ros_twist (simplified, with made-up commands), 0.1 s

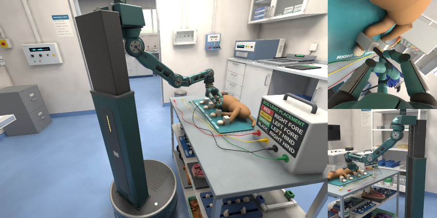R 424 -401 95, -50 -67 -54, -33 -43 84, 17, tips 0 30 107, 8 5 152, -9 5 153. Base. Camera -553 -673 518, 72 55 -42, 59 -81 -5

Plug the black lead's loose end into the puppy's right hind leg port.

twist: {linear: {x: -0.003, y: -0.003, z: 0.007}, angular: {x: 0.00, y: 0.00, z: 0.00}}
gripper: {position: 0.013}
thumb: {thumb_x: 0.000, thumb_y: 0.000, thumb_z: 0.000}
index: {index_x: 0.000, index_y: 0.000, index_z: 0.000}
middle: {middle_x: 0.000, middle_y: 0.000, middle_z: 0.000}
cmd_vel: {linear: {x: 0.000, y: 0.000}, angular: {z: 0.00}}
